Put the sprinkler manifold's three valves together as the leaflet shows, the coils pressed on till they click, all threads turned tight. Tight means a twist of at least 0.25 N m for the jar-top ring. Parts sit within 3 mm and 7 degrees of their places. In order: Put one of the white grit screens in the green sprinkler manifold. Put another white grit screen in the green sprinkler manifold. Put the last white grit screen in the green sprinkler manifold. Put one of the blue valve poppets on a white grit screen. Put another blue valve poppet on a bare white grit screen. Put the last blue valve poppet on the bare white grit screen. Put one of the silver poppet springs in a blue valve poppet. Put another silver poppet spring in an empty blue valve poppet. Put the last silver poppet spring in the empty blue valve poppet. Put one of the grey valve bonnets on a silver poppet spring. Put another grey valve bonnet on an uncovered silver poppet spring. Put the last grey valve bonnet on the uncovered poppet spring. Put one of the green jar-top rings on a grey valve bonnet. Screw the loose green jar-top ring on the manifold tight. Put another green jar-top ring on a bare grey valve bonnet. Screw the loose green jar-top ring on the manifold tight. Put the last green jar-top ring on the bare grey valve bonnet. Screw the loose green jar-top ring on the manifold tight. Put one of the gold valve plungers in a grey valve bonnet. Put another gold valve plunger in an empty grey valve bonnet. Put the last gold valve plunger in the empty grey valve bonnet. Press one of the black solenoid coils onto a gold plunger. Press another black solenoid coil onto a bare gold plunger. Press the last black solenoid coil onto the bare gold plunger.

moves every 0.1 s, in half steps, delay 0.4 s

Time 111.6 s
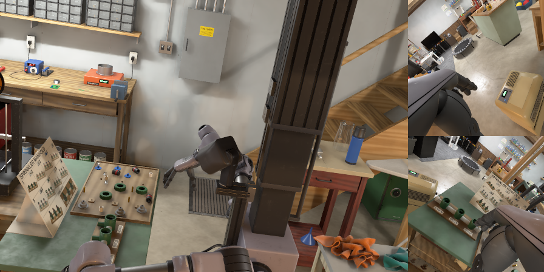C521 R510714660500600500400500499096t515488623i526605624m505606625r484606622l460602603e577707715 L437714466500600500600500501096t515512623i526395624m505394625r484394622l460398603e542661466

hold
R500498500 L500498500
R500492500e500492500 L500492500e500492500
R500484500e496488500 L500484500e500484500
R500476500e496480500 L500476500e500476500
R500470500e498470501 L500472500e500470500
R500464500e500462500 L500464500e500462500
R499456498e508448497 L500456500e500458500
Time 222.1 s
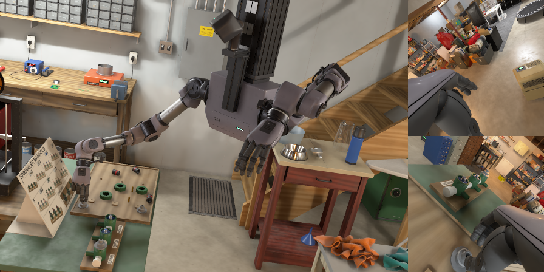C521 R405769709500600500519500402027t515526624i522568625m505568625r489540566l473538560e465702770 L555628544500600500563500577096t515512623i526395624m505394625r484394622l460398603e622575624

R502518499
R502524499
R501520497t500501500m500499500
R499516498t500505500i500496500m500495500
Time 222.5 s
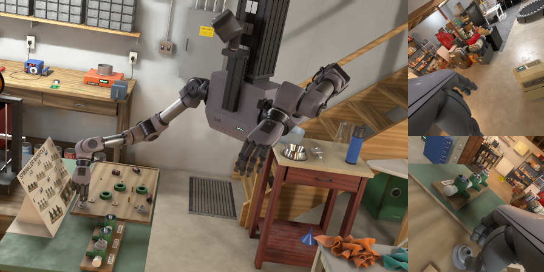C521 R405770709500600500519500402027t515526624i522568625m505568625r489540566l473538560e465702771 L555628544500600500563500577096t515512623i526395624m505394625r484394622l460398603e622575624

R500510500t500506500i499493500m500492500
Ri499491500m500495500
Rt500504500i500496500m500495500
Rt500504500i500496500m500496500
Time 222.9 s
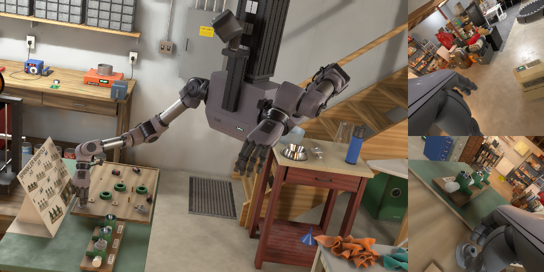C521 R405774709500600500519500402026t515526624i522568625m505568625r489540566l473538560e465703768 L555628544500600500563500577096t515512623i526395624m505394625r484394622l460398603e622575624

Rt500499500i500501500m500499500
Rt501503499i500498499m500499499
Rt501508497i500496498m500498498r500500497l500500498
Rt501511497i500495499m500496498
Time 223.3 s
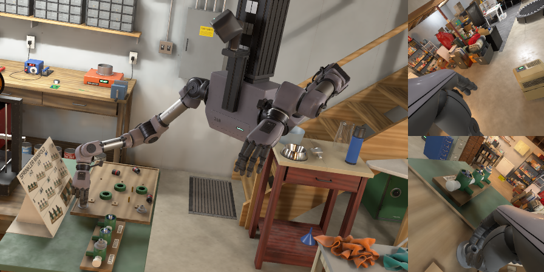C521 R405775709500600500519500402013t515532624i522560625m505560625r489540566l473538560e465703767 L555628544500600500563500577096t515512623i526395624m505394625r484394622l460398603e622575624

Rt501510497i500495499r500500497l500500497
R501496497m500496498r500500497
R508480483t501510497i499493498m500495498l500500498
R521462463r500500497l500500498
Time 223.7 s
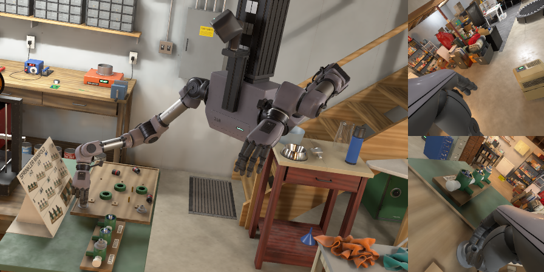C521 R405775709500600500519500402011t515534624i522559625m505559625r489540564l473538559e465703768 L555628544500600500563500577096t515512623i526395624m505394625r484394622l460398603e622575624

R540456433r500501497l500500498
R556460409l500500498
R564460392r500501498l500501498
R562460390
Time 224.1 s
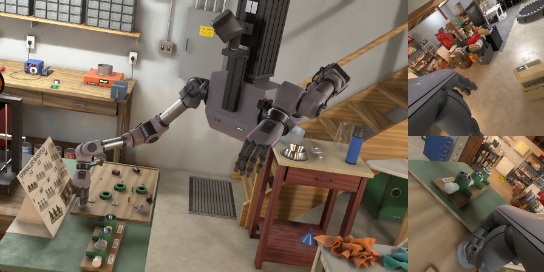C521 R406772707500600500519500402010t515534624i522559625m505559624r489540561l473538556e466703768 L555628544500600500563500577096t515512623i526395624m505394625r484394622l460398603e622575624

R564458389r500501498l500501498
R565460391
R564460392
R564460389r500501499l500501499
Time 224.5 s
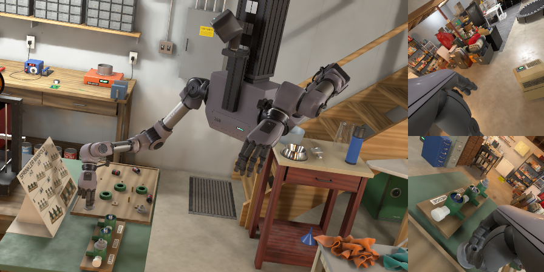C521 R417764688500600500519500402009t515534624i521559625m505559624r488541558l473538553e472708762 L555628544500600500563500577096t515512623i526395624m505394625r484394622l460398603e622575624

R562470393
R561482399
R549502418
R533516445
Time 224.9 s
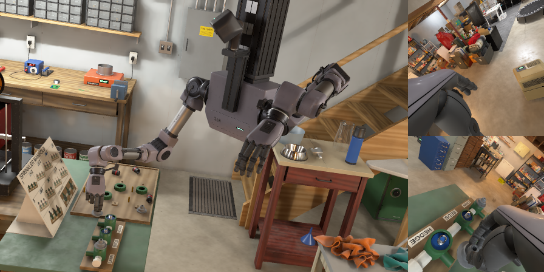C521 R430755666500600500519500402009t515534624i521559625m505559624r488542556l473539552e482714744 L555628544500600500563500577096t515512623i526395624m505394625r484394622l460398603e622575624

R514516474
hold
hold
hold
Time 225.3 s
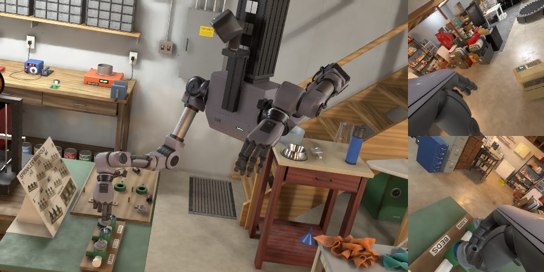C521 R441753647500600500519500402009t515534624i521559625m505559624r488543555l472540551e492713725 L555627543500600500563500577096t515512623i526395624m505394625r484394622l460398603e622575624

hold
R499500503496500493500
R498502504492500488500
R496504505
R500508500
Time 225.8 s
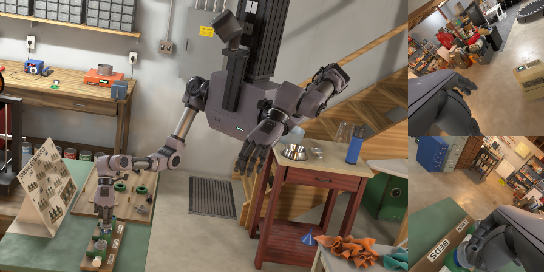C521 R442755645500600500519500402009t515534624i521559625m505559624r488543555l472540551e494712722 L555628544500600500563500577096t515512623i526395624m505394625r484394622l460398603e622575624

R502510499499500498500
R500512500
R498510501
R500510500
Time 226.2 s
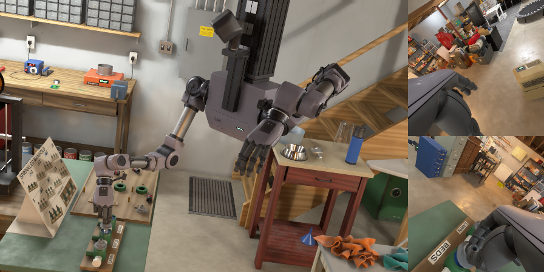C521 R442755645505600497519496402009t515534624i521559625m505559624r488543555l472540551e491712724 L555628544500600500563500577096t515512623i526395624m505394625r484394622l460398603e622575624

R500510500
R500512500t500510497m500496499l500501500
R500510500
R500510500t500508498i500495498m500497499
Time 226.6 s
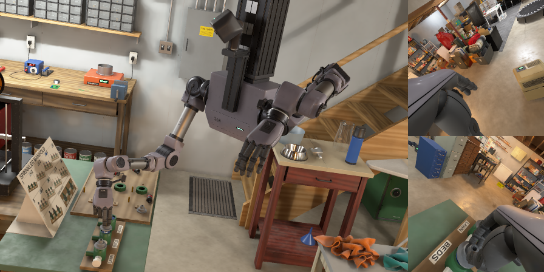C521 R442757645506600496519495402009t515534624i521559625m505559624r488543555l472540551e491712724 L555628544500600500563500577096t515512623i526395624m505394625r484394622l460398603e622575624

R500508500t501503499i500498499m500499499l500499500
R500506500t501500500i500501500m500500499
Rt501499500m500501500
Ri500501500m500501500
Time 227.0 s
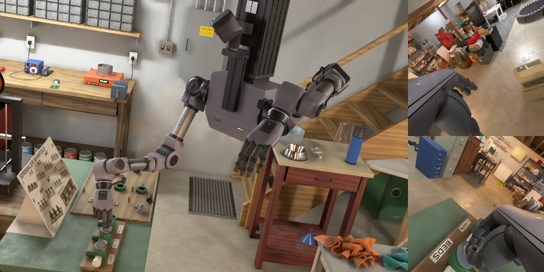C521 R442759645506600496519495402010t514534624i521559625m505559625r488543555l472540551e491712724 L555628544500600500563500577096t515512623i526395624m505394625r484394622l460398603e622575624

R500500500t500499500i500501500m500501500
Rt500497500i500503500m500503500
Rt500494500i501507500m500506500r500499503l500499502
Rt500495500r500499505l500499504
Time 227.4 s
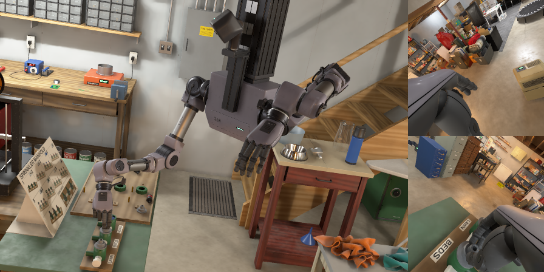C521 R442760645506600496519495402013t515533624i522560625m505560625r488543555l472539551e491712724 L555628544500600500563500577096t515512623i526395624m505394625r484394622l460398603e622575624

Ri500504500r500499505l500499506
R501496502r500499506l500499505
R507478515t500499500m500501500r500499505l500499504
R514464536501500502500r500499504
R529478574504500502500r500499503l500500502
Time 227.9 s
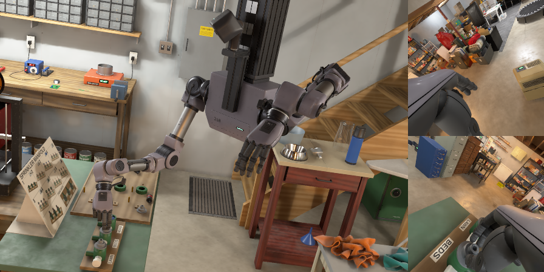C521 R442760645506600496519495402021t515529624i522565625m505565625r488542557l473539552e491712724 L555628544500600500563500577096t515512623i526395624m505394625r484394622l460398603e622575624

R544504605504500502500
R552520621506500501500
R551520622504500502500
R551520622504500502500
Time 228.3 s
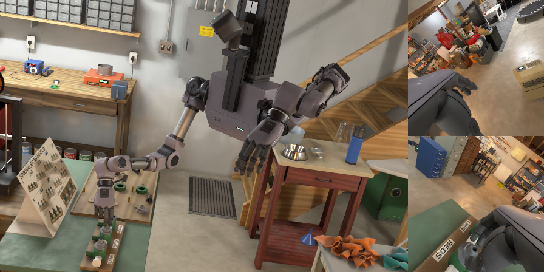C521 R443756648505600496519495402026t515527624i522567625m505567625r489541564l473537558e493714727 L555628544500600500563500577096t515512623i526395624m505394625r484394622l460398603e622575624

R554522627
R552522624501500502500
R550522625
R551526622501498502500
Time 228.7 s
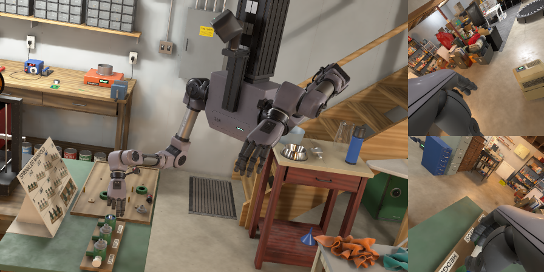C521 R453758671503600499519499402026t515526624i522567625m505567625r489540566l473538560e502720749 L555628544500600500563500577096t515512623i526395624m505394625r484394622l460398603e622575624

R546528611
R538534588500500500500
R523532557
R510520527
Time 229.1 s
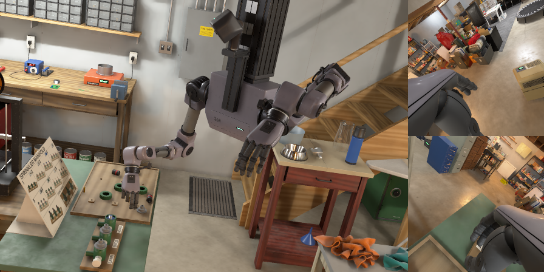C521 R464762697501600500518500402026t515526624i522567625m505567625r489540566l473538560e509717781 L555628544500600500563500577096t515512623i526395624m505394625r484394622l460398603e622575624

R504508509
hold
hold
R500508500
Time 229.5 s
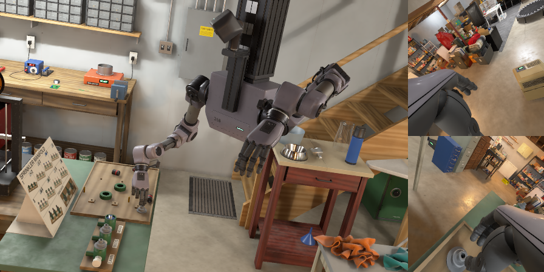C521 R471769715500600500519500402026t515526624i522567625m505567625r489540566l473538560e512706802 L555628544500600500563500577096t515512623i526395624m505394625r484394622l460398603e622575624

R500518500
R502522499
R500520500t500501500i500499500
R500516500t500504500i500495500m500496500
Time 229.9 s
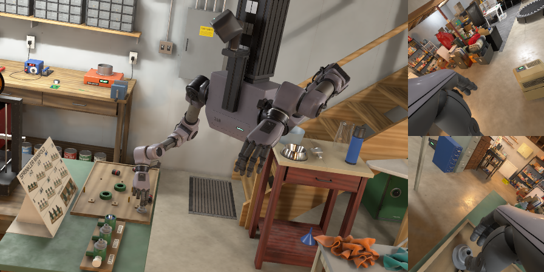C521 R472770716500600500519500402026t515526624i522567625m505567625r489540566l473538560e512706803 L555628544500600500563500577096t515512623i526395624m505394625r484394622l460398603e622575624

R500510500t500507500m500492500
Ri500495500m500491500
Rt500503500i500495500m500496500
Ri500495500m500501500
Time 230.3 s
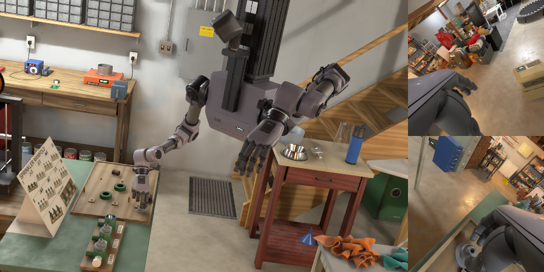C521 R472774717500600500519500402026t515526624i522567625m505567625r489540566l473538560e514707801 L555628544500600500563500577096t515512623i526395624m505394625r484394622l460398603e622575624

Rt501503499i500499499m500499499r500500499l500500499
Rt501508498i500498499m500496499r500500497l500500498
Rt501507498i500499499m500496499l500500497
Rt500504499m500497499r500500497
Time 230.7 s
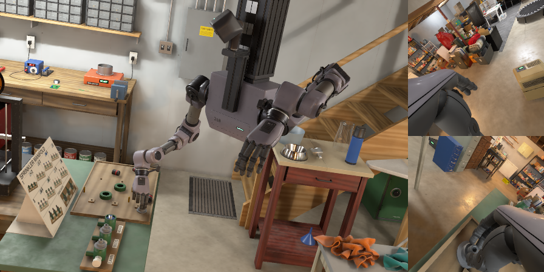C521 R472775717500600500519500402014t515532624i522561625m505560625r489540566l473538560e514707800 L555628544500600500563500577096t515512623i526395624m505394625r484394622l460398603e622575624

Rt500505498i500498499m500496498r500500497l500500498
R499496498r500500497l500500498
R495474492t500507498i500497499m500495498r500500497l500500498
R486450483r500501497l500500498
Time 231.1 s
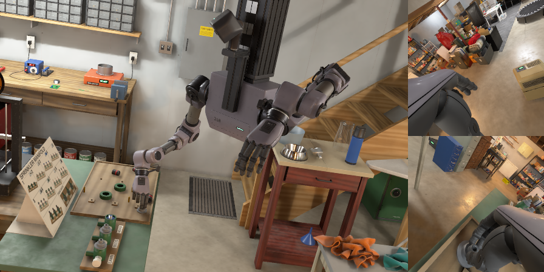C521 R472775717500600500519500402011t515534624i522560625m505560625r489540564l473538558e514707800 L555628544500600500563500577096t515512623i526395624m505394625r484394622l460398603e622575624

R469438456l500501498
R454438430t500508498r500501498l500501498
R442440407i500497499m500495498r500501498l500501498
R439448406t501509497i500496499m500494498l500501498
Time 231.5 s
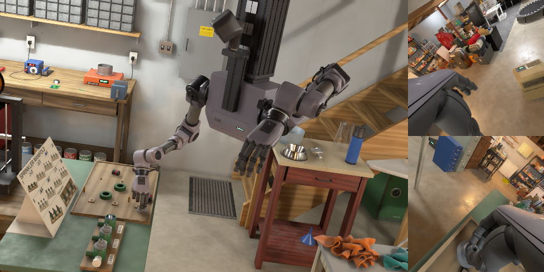C521 R472773716500600500519500402011t515534623i522559624m505560625r489540560l473538555e513707801 L555628544500600500563500577096t515512623i526395624m505394625r484394622l460398603e622575624

R436458401r500501499
R435470399t501510497r500501499l500501499
R436482398r500501499
R439490406
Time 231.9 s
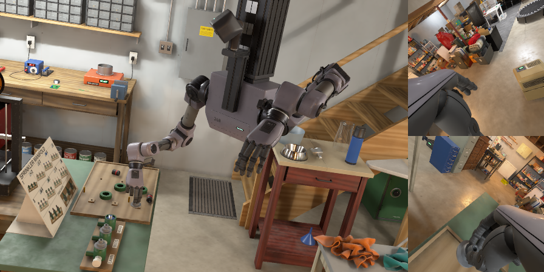C521 R463760703500600500519500402010t515534623i522559624m505560625r488541557l473539553e505712790 L555628544500600500563500577096t515512623i526395624m505394625r484394622l460398603e622575624

R453498423m500493497
R465506446
R484508475
hold
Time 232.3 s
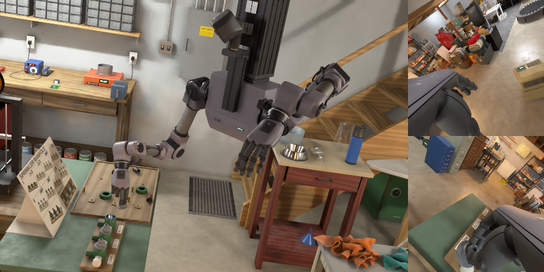C521 R450754683501600500519500402010t515534623i522559625m505560625r488543556l472540551e497719764 L555628544500600500563500577096t515512623i526395624m505394625r484394622l460398603e622575624

hold
hold
R502500499498500501500
R503502501493500504500
